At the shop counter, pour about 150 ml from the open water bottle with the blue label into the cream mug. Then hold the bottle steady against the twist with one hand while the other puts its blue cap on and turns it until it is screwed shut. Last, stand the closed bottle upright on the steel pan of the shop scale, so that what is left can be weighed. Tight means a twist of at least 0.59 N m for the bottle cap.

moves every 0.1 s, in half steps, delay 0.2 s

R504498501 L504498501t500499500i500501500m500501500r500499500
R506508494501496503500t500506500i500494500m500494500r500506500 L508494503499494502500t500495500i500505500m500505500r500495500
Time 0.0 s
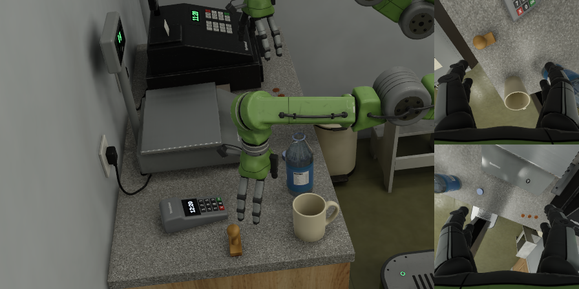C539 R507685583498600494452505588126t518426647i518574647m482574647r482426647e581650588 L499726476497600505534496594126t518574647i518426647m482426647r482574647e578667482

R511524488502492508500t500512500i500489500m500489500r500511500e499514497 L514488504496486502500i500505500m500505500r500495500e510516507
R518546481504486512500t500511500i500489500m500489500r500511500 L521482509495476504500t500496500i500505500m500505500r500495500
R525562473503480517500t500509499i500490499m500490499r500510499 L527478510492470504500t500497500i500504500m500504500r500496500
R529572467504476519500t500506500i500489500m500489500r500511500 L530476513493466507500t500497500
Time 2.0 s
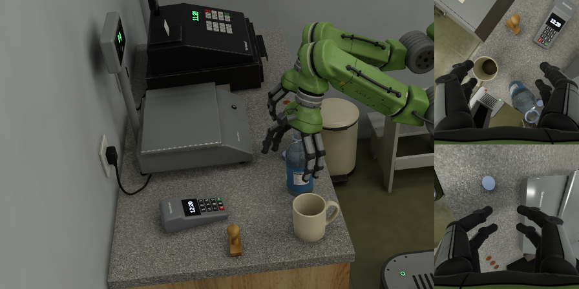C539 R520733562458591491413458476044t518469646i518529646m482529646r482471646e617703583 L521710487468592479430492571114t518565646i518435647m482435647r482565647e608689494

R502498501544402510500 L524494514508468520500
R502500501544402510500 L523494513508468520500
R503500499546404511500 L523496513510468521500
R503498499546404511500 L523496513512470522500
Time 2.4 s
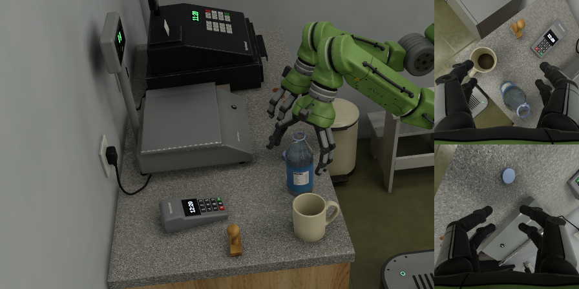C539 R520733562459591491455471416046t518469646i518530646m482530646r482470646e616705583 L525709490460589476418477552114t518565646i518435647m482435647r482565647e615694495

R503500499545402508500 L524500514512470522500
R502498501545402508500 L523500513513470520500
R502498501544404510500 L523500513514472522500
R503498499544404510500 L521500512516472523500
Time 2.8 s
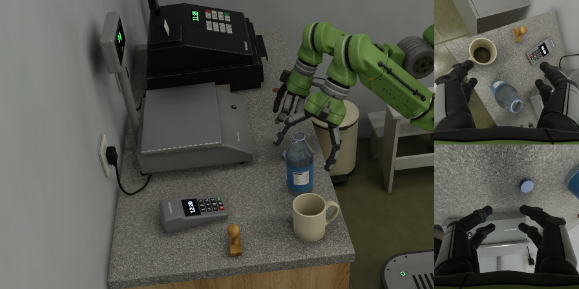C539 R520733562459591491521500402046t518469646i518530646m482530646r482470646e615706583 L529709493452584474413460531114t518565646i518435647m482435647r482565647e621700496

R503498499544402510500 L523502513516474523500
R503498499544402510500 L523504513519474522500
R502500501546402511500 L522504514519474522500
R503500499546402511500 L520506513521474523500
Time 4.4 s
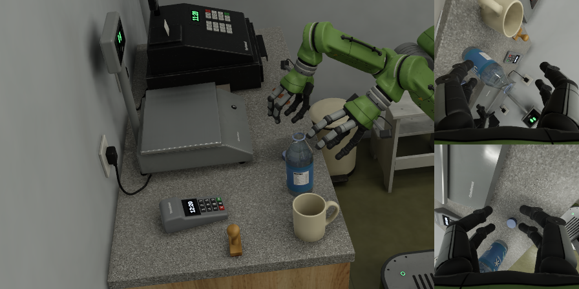C539 R520733562459591491577540549046t518469646i518530646m482530646r482470646e613711582 L543715504422560480460429442114t518565646i518435647m482435647r482565647e650720489

L518518512533486519500
L518518509533486519500
L518520512534488518500
L517520511535490516500
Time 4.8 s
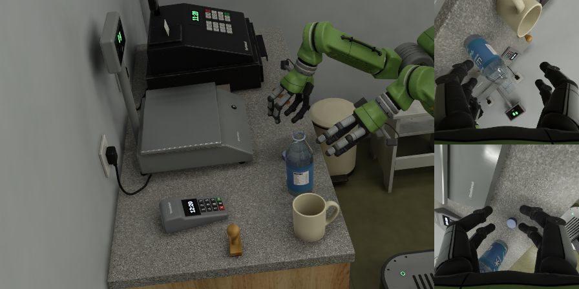C539 R520733562459591491578540549046t518469646i518530646m482530646r482470646e613711582 L546719506417553484476439424114t518565646i518435647m482435647r482565647e659722485

L517522511535490516500
L516522513535490516500
L516524513536492514500
L516524513536494514500
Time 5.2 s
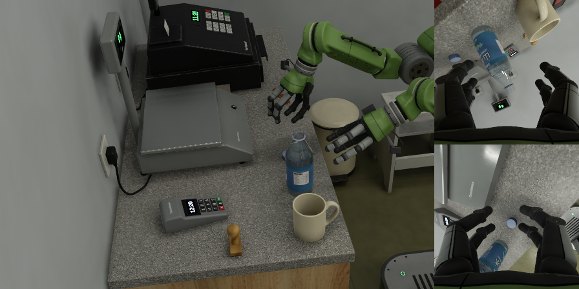C539 R520733562459591491578540549046t518469646i518530646m482530646r482470646e613711582 L549723509412546490488457410114t518565646i518435647m482435647r482565647e667723480

L517524511536494514500
L514526512537494513500
L514526512537496510500
L512522511532498509500
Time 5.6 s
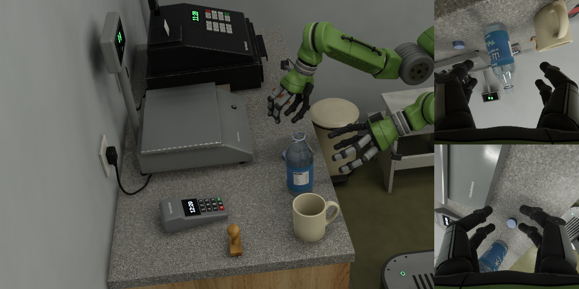C539 R520733562459591491578540549046t518469646i518530646m482530646r482470646e613711582 L552728511408539496496481402114t518565646i518435647m482435647r482565647e674722475

L512518508526498508500
L507512504516498506500
hold
L502500501502500501500
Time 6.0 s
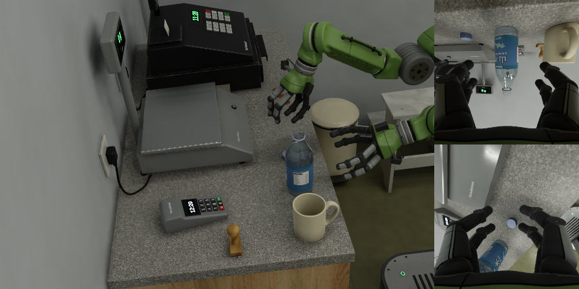C539 R520733562459591491578540549046t518469646i518530646m482530646r482470646e613711582 L553732513406534502498499400114t518565646i518435647m482435647r482565647e678721472

hold
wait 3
R504496501 L504496501
hold
hold
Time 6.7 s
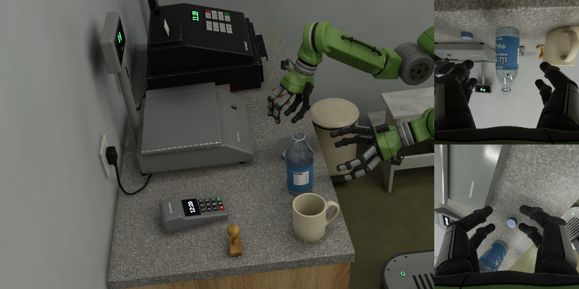C539 R520733562459591491578540549046t518469646i518530646m482530646r482470646e613711582 L554732513406534502498500400114t518565646i518435647m482435647r482565647e678721472

hold
L486504500
L466510501
L444516501
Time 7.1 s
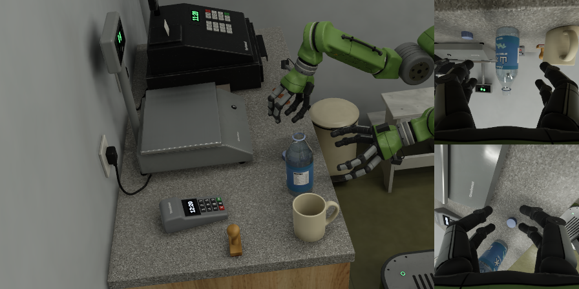C539 R520733562459591491578540549046t518469646i518530646m482530646r482470646e613711582 L553732513406534502498500400114t518565646i518435647m482435647r482565647e677721473

L432520501t500495501i500502500m500502500r500498500
L428520500t500489501i500507500m500507500r500493500
L432516501t500487500i500511500m500511500r500489500
L446510502t500492500i500511500m500511500r500489500
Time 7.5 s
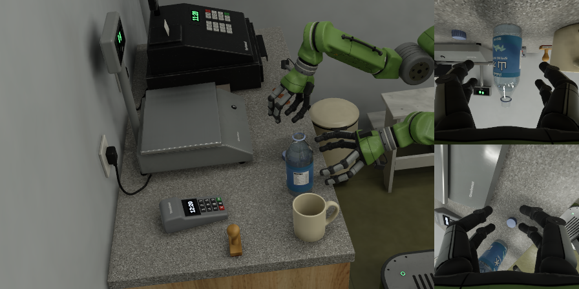C539 R520733562459591491578540549046t518469646i518530646m482530646r482470646e613711582 L539736513406534502498500400106t518560647i518438647m482438647r482562647e668725481

R504498501 L461506501t500496500i500504500m500504500r500496500
L471504500t500499500i500504500m500504500r500496500
L478502500t500502500i500508500m500508500r500492500
L487500501t500504500i500501500m500501500r500499500
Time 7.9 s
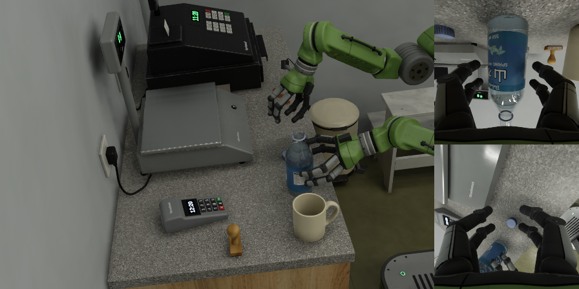C539 R520733562459591491577540549046t518469646i518530646m482530646r482470646e613711582 L529738513406534502498500400089t518551647i518447647m482447647r482553647e660727486

Lt500501500i500501500m500501500r500499500
Lt500497500i500498500m500498500r500502500
Li500502500m500502500r500498500
Lt500494500i500504500m500504500r500496500
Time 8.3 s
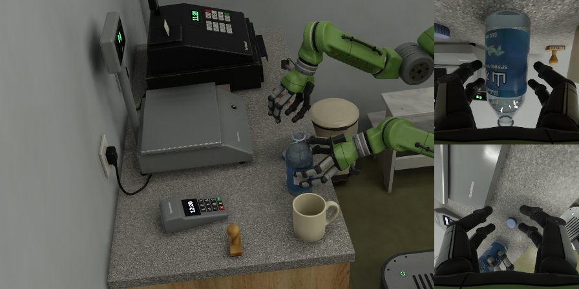C539 R520733562459591491578540549046t518469646i518530646m482530646r482470646e613711582 L527738513406534502498500400087t518553647i518450647m482450647r482550647e659727486

Lt500495500
Li500504500m500504500r500496500
Lt500498500i500504500m500504500r500496500
Lt500498500i500504500m500504500r500496500
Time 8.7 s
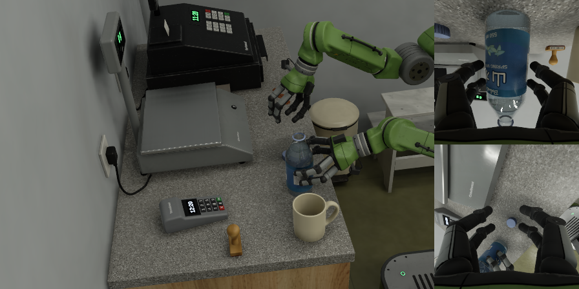C539 R520733562459591491578540549046t518469646i518530646m482530646r482470646e613711582 L528738513406534502498500400077t518547647i518454647m482454647r482547647e659727486

Lt500498500i500504500m500504500r500496500
Lt500497500i500504500m500504500r500496500
Lt500497500i500505500m500505500r500495500
Lt500496500i500505500m500505500r500495500
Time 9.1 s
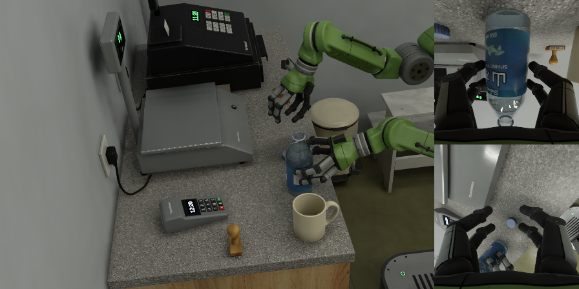C539 R520733562459591491578540549046t518469646i518530646m482530646r482470646e613711582 L528738513406534502498500400071t518544647i518458647m482458647r482542647e659727486

Lt500495500i500500499m500500499r500500499
Lt500499499i500501499m500501499r500498499
Lt500491499i500515498m500515498r500485498
Lt500482497i500529494m500529494r500472494
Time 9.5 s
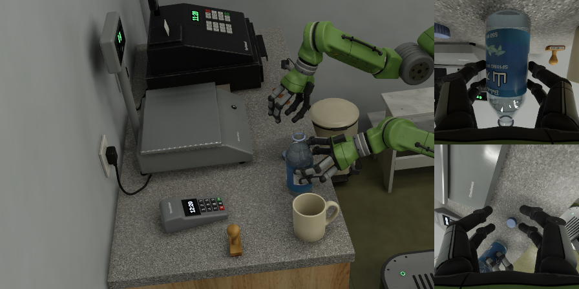C539 R520733562459591491578540549046t518469646i518530646m482530646r482470646e613711582 L527738513406534502498500400067t518542647i518459646m482459646r482541646e659727486

Lt500476495i500537490m500536490r500465491
Li500535491
Li500533491m500532491r500466491
hold
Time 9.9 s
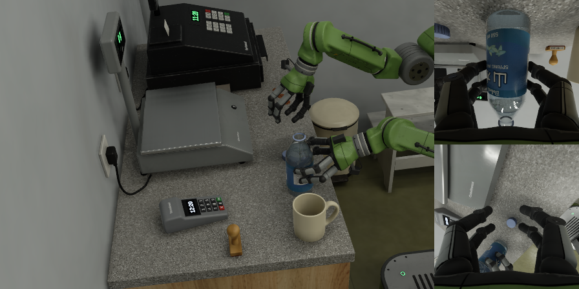C539 R520733562459591491578540549046t518469646i518530646m482530646r482470646e613711582 L527738513406534502498500400061t518539646i518463646m482463646r482538646e659727486

hold
R503506492502496494500t500502500i500497500m500497500r500503500 L503478499
R502512482506492487500t500506499i500492499m500492499r500508499 L504454498
R502518472509488479500t500501500i500498500m500498500r500502500 L503420492
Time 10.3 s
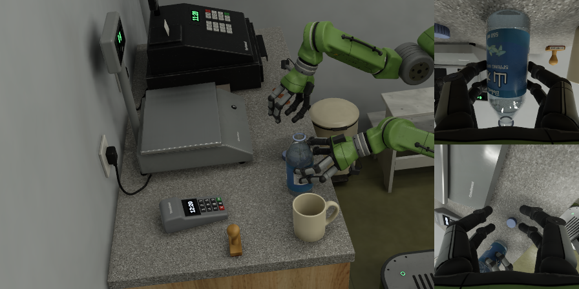C539 R520733562460591491578539550045t518469646i518530646m482530646r482470646e613711582 L528738513406535502498500400061t518539646i518463646m482463646r482538646e659727486

R503522466509484475500i500502500m500502500r500498500 L506402484498500499500
R504526462510482471500 L509392468489498498500
R505528460511482469500 L512396453482496495500
R505526460510482471500 L517412432472496491500
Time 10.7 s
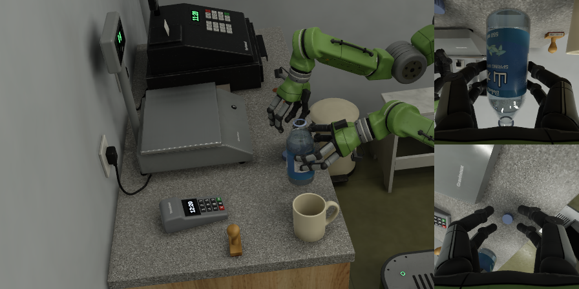C539 R521738555477597494577522560042t518471646i518528646m482528646r482472646e605706578 L528720510407536501498497400061t518539646i518463646m482463646r482538646e656726488

R504522464509484472500 L520428415468496491500
R503516473507488478500 L525454401466494490500
R503512481504492486500 L525476394466494490500
R504506491502496494500 L527498391466494490500
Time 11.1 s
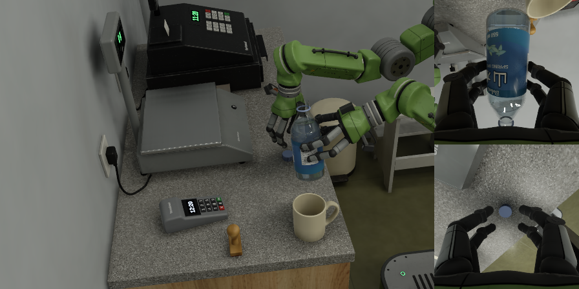C539 R522743548497600499573503569043t518471646i518529646m482529646r482471646e595699573 L532706493409541490500477403061t518539646i518463646m482463646r482538646e652724489

L527510391465492491500
L525524394466492490500
L523532397466494490500
L521542403464494488500
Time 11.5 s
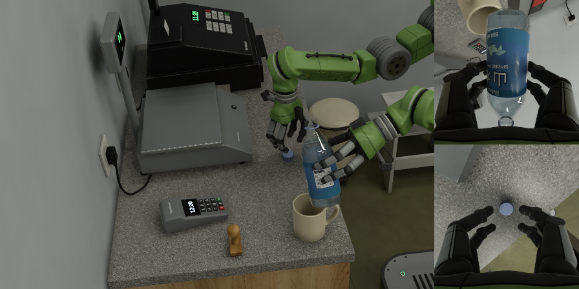C539 R522744547500600500571500570043t518471646i518529646m482529646r482471646e593698572 L537709471413544477501455411061t518539646i518463646m482463646r482538646e656723490

L520544412462492489500
L517542432462492489500
L511534454464492488500
L507522478471494490500
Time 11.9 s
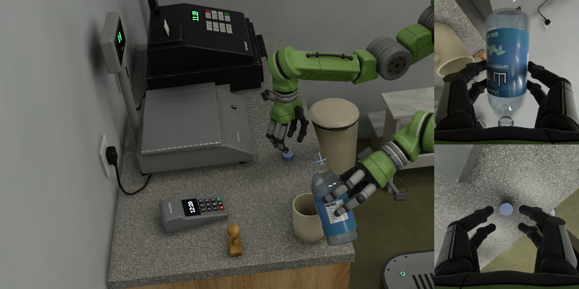C539 R522744547500600500571500570043t518471646i518529646m482529646r482471646e593698572 L540718452418543463500434425061t518539646i518463646m482463646r482538646e660724492

L503508495477496494500
L503502502488498497500
R503498502
hold
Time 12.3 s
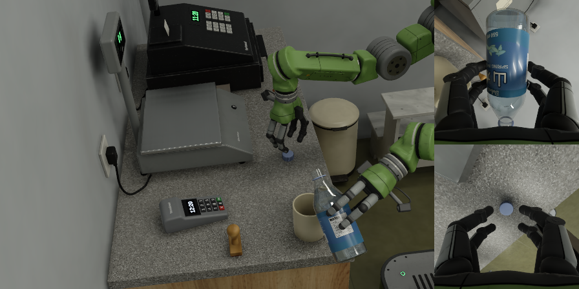C539 R522744547500600500571500570043t518471646i518529646m482529646r482471646e593698572 L541721449421541454498423436061t518539646i518462646m482463646r482538646e661724492

L502496501
L502500501498500499500
L503514502494500498500
L504530501491500496500
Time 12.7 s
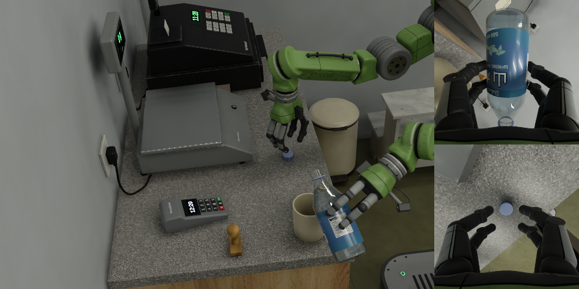C539 R522744547500600500571500570043t518471646i518529646m482529646r482471646e593698572 L541722449422541454498423436061t518539646i518462646m482463646r482538646e661724492

L506548499491500496500
L505556496489500498500
L505556496488500497500
L504544498486500496500
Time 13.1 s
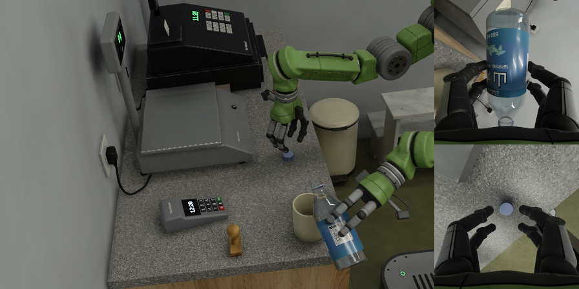C539 R522744547500600500571500570043t518471646i518529646m482529646r482471646e593698572 L541731448423540451496420441061t518539646i518462646m482463646r482538646e663724492

L506522499484500494500t500474494i500536489m500536489r500464489
L507502497483500493500
L505490496479500491500
L504486498479500491500
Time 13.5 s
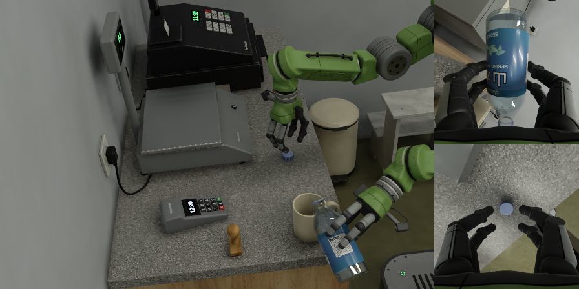C539 R522744547500600500571500570043t518471646i518529646m482529646r482471646e593698572 L541737447424538447493414450060t518538646i518462646m482463646r482537646e665725492

L504484498478500493500
L506486499478500493500
L506486499481500492500
L504486501483500493500
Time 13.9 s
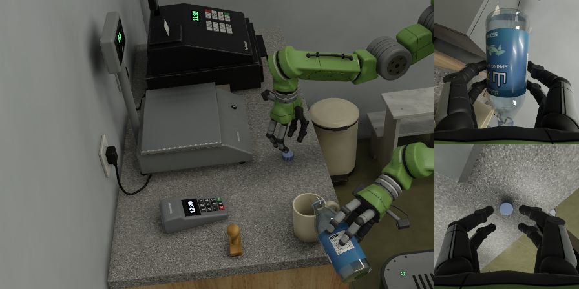C539 R522744547500600500571500570043t518471646i518529646m482529646r482471646e593698572 L542735446426534442487408463060t519538646i518462646m482463646r482537646e664725492

L502486501484500494500
L502490501486500496500
L502490501492500497500
L503494502496500499500
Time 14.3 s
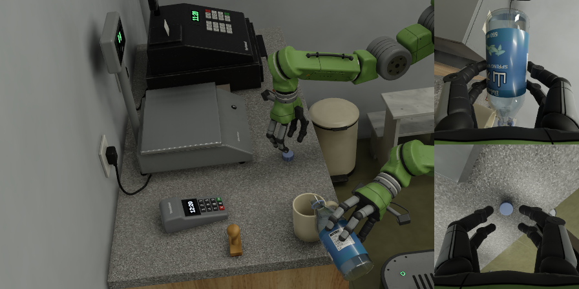C539 R522744547500600500571500570043t518471646i518529646m482529646r482471646e593698572 L542733445428531438483405473060t519538646i518462646m482463646r482537646e664725491

L503494502496500499500
hold
L503494502497500498500
L503494502497500498500
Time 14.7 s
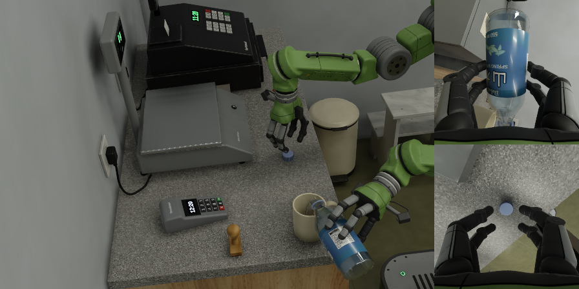C539 R522744547500600500571500570043t518471646i518529646m482529646r482471646e593698572 L542733445428530437482405476060t519538646i518462646m482463646r482537646e664725491

L503494502496500499500
L503494502
L503494502496500499500
hold
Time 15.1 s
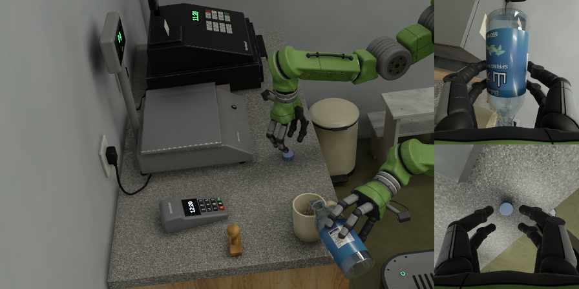C539 R522744547500600500571500570043t518471646i518529646m482529646r482471646e593698572 L542732445428529437481404477060t519538646i518462646m482463646r482537646e664725491

L503494502497500498500
hold
hold
L502496501497500501500
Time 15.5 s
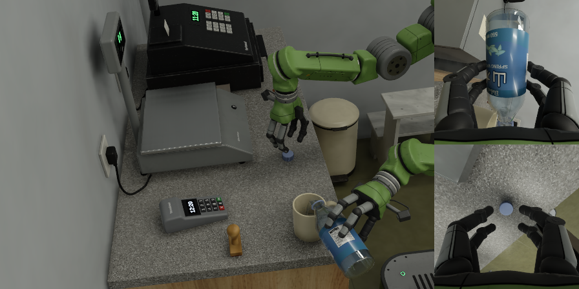C539 R522744547500600500571500570043t518471646i518529646m482529646r482471646e593698572 L542732445428529436480404479060t518538646i518462646m482463646r482537646e664725491

L502494501496500499500
hold
hold
L503494502498500499500
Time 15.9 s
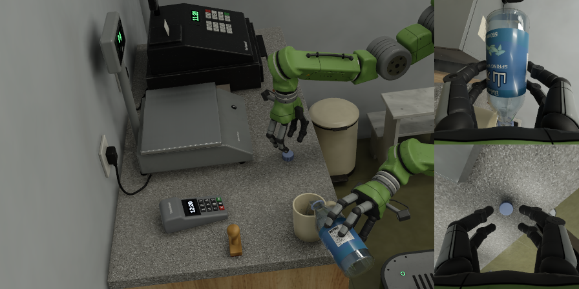C539 R522744547500600500571500570043t518471646i518529646m482529646r482471646e593698572 L542731445428528436480404481060t518538646i518462646m482463646r482537646e663725491

L503494502497500498500
hold
L502496504497500501500
L502494504497500501500
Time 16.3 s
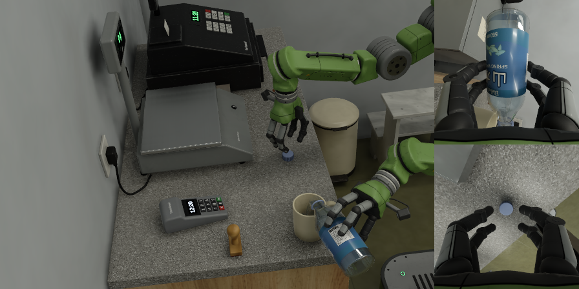C539 R522744547500600500571500570043t518471646i518529646m482529646r482471646e593698572 L542731445429528435479404482060t518538646i518462646m482463646r482537646e663725491

hold
L502494501498500499500
L503496502496500499500
L503496502497500501500
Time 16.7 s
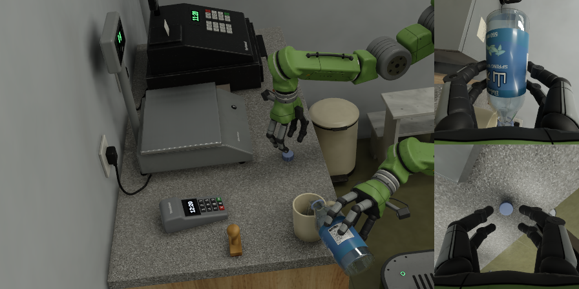C539 R522744547500600500571500570043t518471646i518529646m482529646r482471646e593698572 L542731445429527435479404483060t518538646i518462646m482463646r482537646e663725491

L503502502506500502500
L503506499516500506500
L503510502522500510500
L503514502528500512500
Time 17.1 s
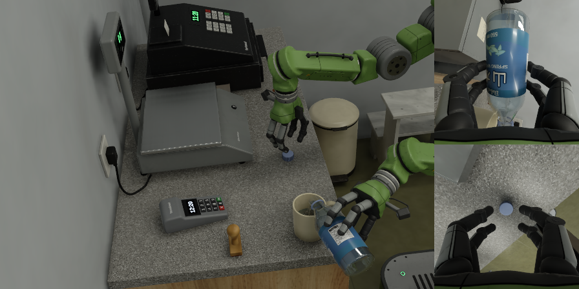C539 R522744547500600500571500570043t518471646i518529646m482529646r482471646e593698572 L542732445428528436480404480060t518538646i518462646m482463646r482537646e663725491

L501514506533500512500
L500514507534500513500
L499512509535500516500
L501510510532500514500
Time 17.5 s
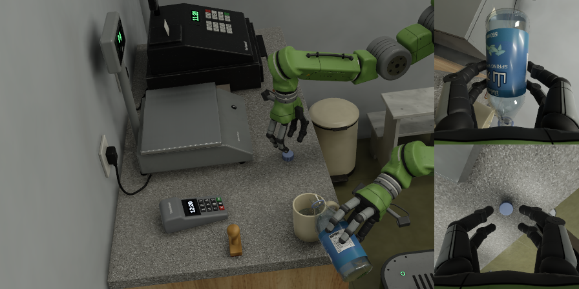C539 R522744547500600500571500570043t518471646i518529646m482529646r482471646e593698572 L542735446426535443489410459060t519538646i518462646m482463646r482537646e664725492

L502506508521500509500
hold
hold
hold
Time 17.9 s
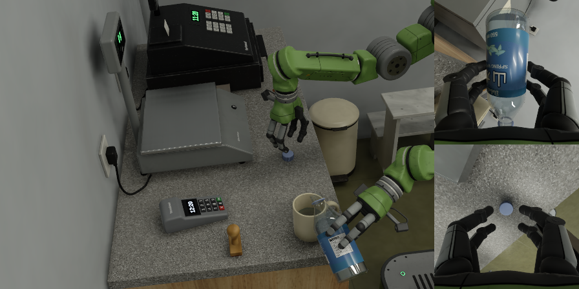C539 R522744547500600500571500570043t518471646i518529646m482529646r482471646e593698572 L541738448423539449495417445060t519538646i518462646m482463646r482537646e665725493

hold
hold
hold
hold
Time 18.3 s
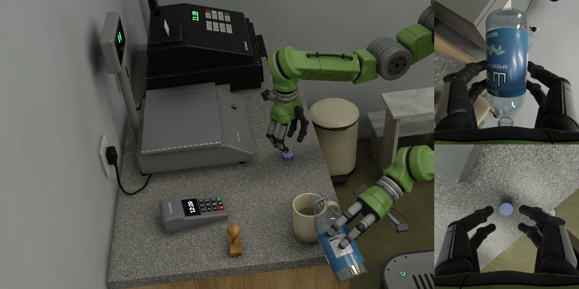C539 R522744547500600500571500570043t518471646i518529646m482529646r482471646e593698572 L541738448423539449495417445060t519538646i518462646m482463646r482537646e665725493

hold
L502496501500500500500
hold
hold
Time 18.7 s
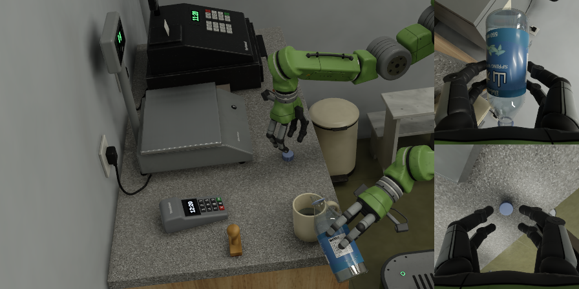C539 R522744547500600500571500570043t518471646i518529646m482529646r482471646e593698572 L541738448423539449494417445060t519538646i518462646m482463646r482537646e665725493

R503518502t500501500i500498500m500498500r500502500 L516476501506500502500
R503538502t500505499i500493499m500493499r500507499 L528454502513500506500
R503548502t500502500i500498500m500498500r500502500 L531428511522500510500
R503542502i500499501m500499501r500501501 L526414522528500512500
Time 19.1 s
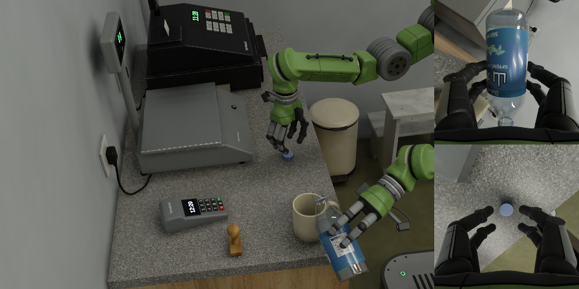C539 R522748547500600500571500570039t518472646i518527646m482527646r482473646e594700572 L543734448422540451496419441060t519538646i518462646m482463646r482537646e667724493

R503536502t500501500i500499500m500499500r500501500 L510404543533500512500
R502526501t500507499i500490498m500490498r500510498 L493410560534500513500
R502514501t500504500i500496500m500496500r500504500 L475422577534500513500
Rt500507501i500497501m500497501r500503501 L462434585534500513500
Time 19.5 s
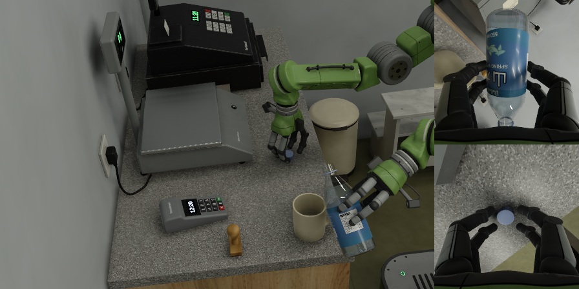C539 R522756547500600500571500570032t518475646i518523646m482523646r482477646e594703572 L546716455419543460502434425060t519538646i518462646m482463646r482537646e665722493

Rt500503501i500498501m500498501r500502501 L452448591532502514500
Rt500504501i500496501m500496501r500504501 L447462594532502514500
Rt500504500i500495500m500495500r500505500 L444476595530500513500
Rt500507498i500491497m500491497r500509497 L441486596531500511500
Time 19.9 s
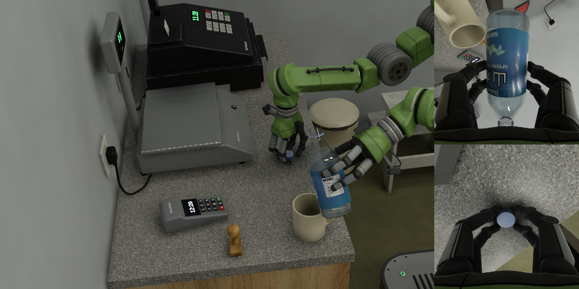C539 R522757547500600500571500570022t518481647i518519647m482519647r482481647e595703572 L536706473415543470508454411060t519538646i518462646m482463646r482537646e653723490

Rt500516494i500479491m500479491r500521491 L440500594531502511500
Rt500500501i500500501m500500501r500500501 L440516590530502513500
Ri500504502m500504502r500496502 L442534584530502513500
R502494501t500495501i500505502m500505502r500495502 L445550579532502514500
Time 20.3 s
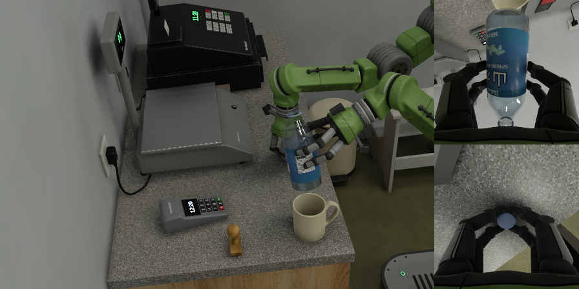C539 R522757547500600500571500570008t519488646i518512645m482512645r482488645e595703572 L523706492411541479511475404060t519538646i518462646m482463646r482537646e641723491

R503476499i500504501m500504501 L453568567531502511500
R502452497500498500500t500499500i500502501m500502501r500499501 L462584557527500510500
R501424488500496500500t500501500i500499500m500500501 L475590538517500507500
R502406479500492500500i500499500m500499500r500501500 L486590524
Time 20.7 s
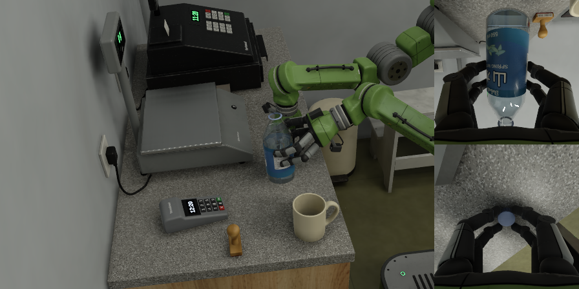C539 R522752546500600500571500570018t519483647i518517647m482517647r482483647e594701572 L512719506408537487512497401060t519538646i518462646m482463646r482537646e638725493

R500394471500488500500 L495572511
R500392464500488500500 L499554504
R498392456501488498500 L503534499
R499396451501486498500 L503524499
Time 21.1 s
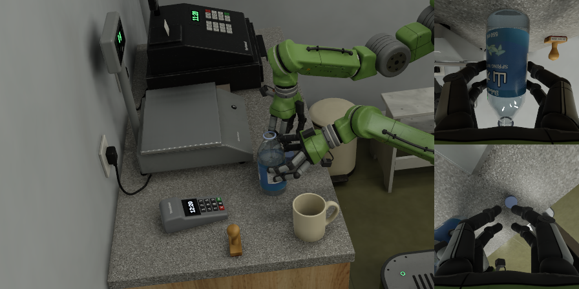C539 R521732541499600500566501575016t519484647i518516647m482516647r482484647e591691568 L509735510408537488512500401060t519538646i518462646m482463646r482537646e639726493

R496400445500486500500 L503510499
R495404439498486499500e476406465 Le497502501
R494410429498484499500e474404459 L504498501e499502502
R492420422500484500500
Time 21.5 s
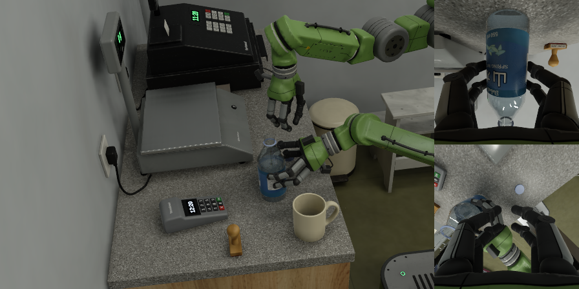C539 R520712530500600500558500581016t519484647i518516647m482516647r482484647e586674562 L509738510408537489512500401060t519538646i518462646m482463646r482537646e640727493

R488442417500484500500
R485466418499482502500
R487490433499484502500
R489508455499490502500
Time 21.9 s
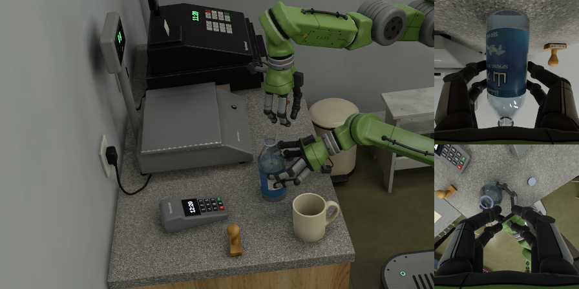C539 R517700513501600501548499588016t519484647i518516647m482516647r482484647e581659551 L509738510408537489512500401060t519538646i518462646m482463646r482537646e640727493

R494510479
R501504496499498502500
hold
hold
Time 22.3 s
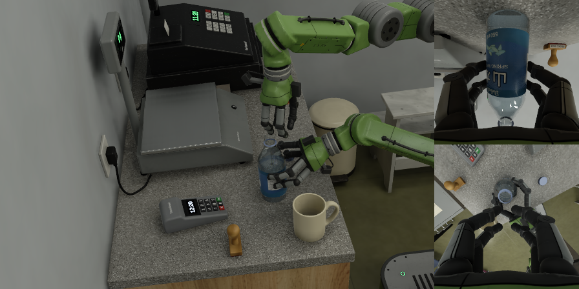C539 R515701507500600501544499590016t519484647i518516647m482516647r482484647e578658547 L509738510408537489512500401060t519538646i518462646m482463646r482537646e640727493

hold
hold
R502500504
hold
